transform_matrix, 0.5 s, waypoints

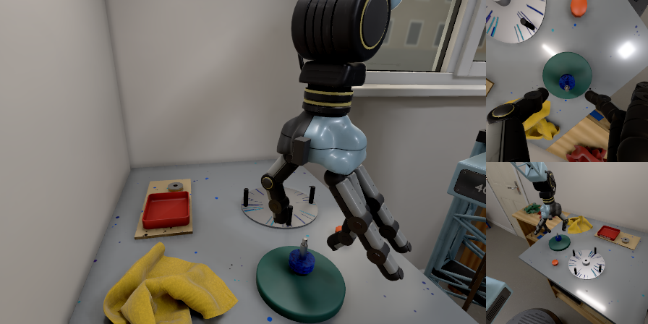R 577 -147 122, 0 0 -100, -35 94 -1, 68, tips 0 -47 175, 30 122 159, 0 45 178, -30 122 159. Camera 836 87 361, -47 -79 -38, -87 50 3
matrix: -0.936 -0.353 0.005 0.577 -0.353 0.936 -0.004 -0.147 -0.003 -0.006 -1.000 0.122; gripper: 0.068; thumb: 0.000 -0.047 0.175; index: 0.030 0.122 0.159; middle: 0.000 0.045 0.178; ring: -0.030 0.122 0.159

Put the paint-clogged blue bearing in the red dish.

matrix: -0.935 -0.353 0.005 0.577 -0.354 0.935 -0.004 -0.146 -0.003 -0.005 -1.000 0.100; gripper: 0.058; thumb: 0.000 -0.042 0.175; index: 0.030 0.124 0.157; middle: 0.000 0.040 0.178; ring: -0.030 0.125 0.157
